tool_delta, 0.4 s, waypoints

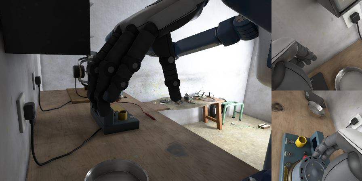R -104 183 855, -1 100 0, -6 0 -100, 83, tips 21 10 177, 34 114 178, 9 113 178, -14 61 80, -31 60 72. L 13 84 317, 0 100 0, 89 0 45, 136, tips 21 15 175, 30 -148 177, 6 -149 178, -18 -150 173, -40 -147 146. Camera 1215, 1 22 97, 100 -4 0

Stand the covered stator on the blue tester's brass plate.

R496502532501499500485t503543494i498479497m499479495r500500500l501500500 L500500500
